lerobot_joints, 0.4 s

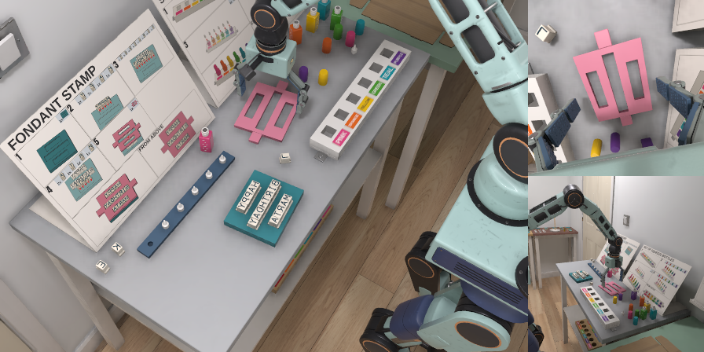R joints 20 52 20 90 -24 42 -91, 577 -60 43, 0 0 -100, 98 20 0, 133. Torso joints 411. Base. Camera 75 722 1156, 30 -45 -84, -83 -55 0
{"j1.pos": 19.8, "j2.pos": 52.2, "j3.pos": 19.7, "j4.pos": 89.6, "j5.pos": -23.6, "j6.pos": 42.4, "j7.pos": -91.0, "grip.pos": 96, "t1.pos": 410.6, "forward.pos": 0.0, "left.pos": 0.0, "turn_left.pos": 0.0}

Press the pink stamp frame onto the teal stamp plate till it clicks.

{"j1.pos": 19.5, "j2.pos": 52.7, "j3.pos": 19.4, "j4.pos": 89.7, "j5.pos": -23.9, "j6.pos": 41.6, "j7.pos": -90.7, "grip.pos": 96, "t1.pos": 410.6, "forward.pos": -0.2, "left.pos": -0.1, "turn_left.pos": 0.0}
